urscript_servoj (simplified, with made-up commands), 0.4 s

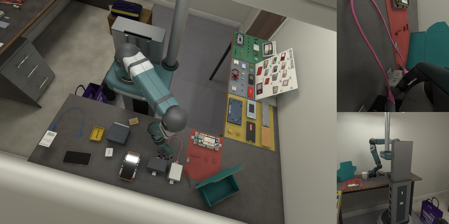R joints -48 83 120 -73 -55, 343 281 41, 64 -4 -77, 2 100 -3, 2, tips 18 35 107, 18 58 108, 7 45 63. Torso joints 869. Base. Camera 541 208 1102, -45 2 -89, -22 97 14
servoj([-0.8309, 1.4492, 2.0905, -1.2802, -0.9668])
rq_move(251)
set_thumb([0.018, 0.035, 0.107])
set_index([0.018, 0.058, 0.108])
set_middle([0.007, 0.045, 0.063])
set_torso([0.869])
set_base([0.000, 0.000, 0.0000])

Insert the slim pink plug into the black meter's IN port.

servoj([-0.8256, 1.4475, 2.0866, -1.2744, -0.9645])
rq_move(255)
set_thumb([0.020, 0.056, 0.093])
set_index([0.024, 0.036, 0.091])
set_base([0.000, 0.000, 0.0003])
